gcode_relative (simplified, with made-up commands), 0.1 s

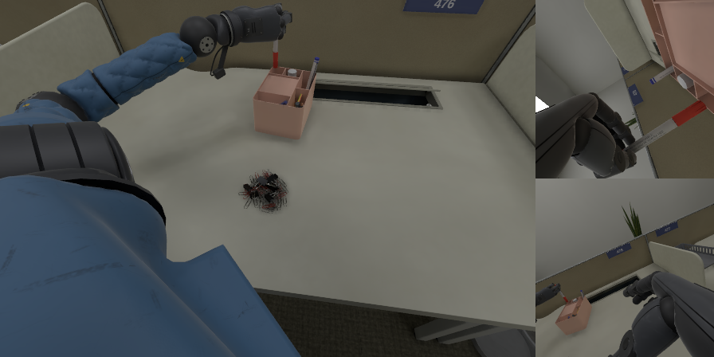R 450 -45 315, -17 83 -53, 98 21 1, 96, tips 17 -13 122, 29 106 123, 6 107 125, -18 107 121. L 608 599 224, 81 58 -8, -59 80 -11, 6, tips 15 -33 124, 24 -55 125, 6 -56 125, -14 -43 56. Camera 173 62 451, 39 51 -77, 79 -61 0

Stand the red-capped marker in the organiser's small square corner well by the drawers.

T2 G91 G1 X0.5 Y-0.5 Z-10.2 A-0.6 B-0.5 C-0.1 S0.0
T2 M100 (thumb) 1.0 -0.8 0.1
